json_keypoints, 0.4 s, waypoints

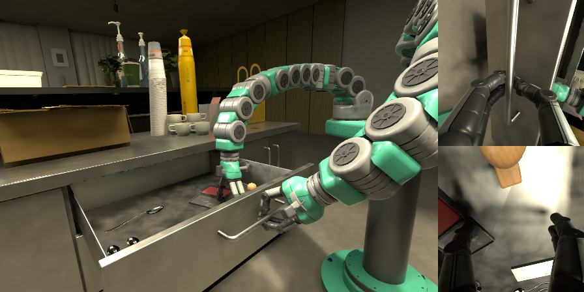R 776 82 26, 6 7 -100, -26 96 5, 126, tips 0 -74 146, 12 74 147, -12 74 147. L 746 291 89, 44 -63 -64, 31 -56 77, 0, tips 0 4 143, 12 -1 146, -12 0 145. Camera 934 715 363, -20 -96 -21, -98 21 -5
{"right": {"points": [769.7, 74.1, 145.3, 795.3, 11.6, 22.1, 757.5, 152.6, 29.4], "thumb": [0.0, -73.8, 146.3], "index": [11.5, 73.7, 146.7], "middle": [-11.5, 73.7, 146.7]}, "left": {"points": [692.4, 366.2, 166.4, 748.7, 285.4, 97.1, 742.4, 296.6, 81.8], "thumb": [0.0, 4.3, 142.5], "index": [11.5, -1.0, 146.2], "middle": [-11.5, 0.4, 145.5]}}

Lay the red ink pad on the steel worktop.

{"right": {"points": [777.9, 46.6, 181.8, 812.5, -11.9, 58.8, 760.5, 124.4, 66.1], "thumb": [0.0, -74.9, 145.6], "index": [11.5, 73.6, 146.8], "middle": [-11.5, 73.6, 146.8]}, "left": {"points": [692.1, 367.4, 169.5, 748.6, 286.9, 100.0, 742.3, 298.2, 84.7], "thumb": [0.0, -10.8, 133.8], "index": [11.5, 17.9, 135.7], "middle": [-11.5, 16.3, 136.0]}}
